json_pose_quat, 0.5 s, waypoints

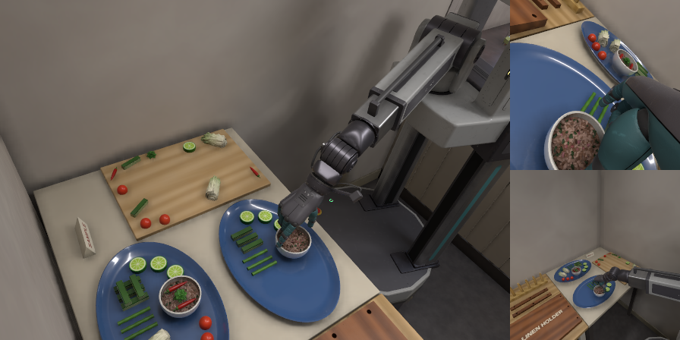R 595 355 79, 0 0 -100, 91 41 0, 65, tips 15 -10 122, 16 103 118, 6 37 87, -9 33 82, -18 33 74. Base. Camera 922 887 879, -25 -67 -70, -96 26 9
{"arm": {"position": [0.595, 0.355, 0.079], "rotation": [0.000, 0.544, 0.839, 0.002], "gripper": 0.065, "thumb": [0.015, -0.010, 0.122], "index": [0.016, 0.103, 0.118], "middle": [0.006, 0.037, 0.087], "ring": [-0.009, 0.033, 0.082], "little": [-0.018, 0.033, 0.074]}, "base": [0.000, 0.000, 0.000]}

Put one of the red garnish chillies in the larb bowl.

{"arm": {"position": [0.602, 0.275, 0.079], "rotation": [0.001, 0.548, 0.836, 0.001], "gripper": 0.037, "thumb": [0.015, 0.005, 0.121], "index": [0.017, 0.075, 0.105], "ring": [-0.009, 0.032, 0.078], "little": [-0.018, 0.033, 0.071]}}
